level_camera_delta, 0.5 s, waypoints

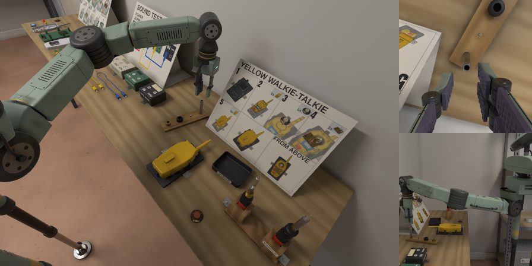R 48 495 665, 0 100 -1, -86 0 51, 30. Base. Camera 1407, 5 75 66, 100 -6 0

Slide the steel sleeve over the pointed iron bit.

R499576502501499500500
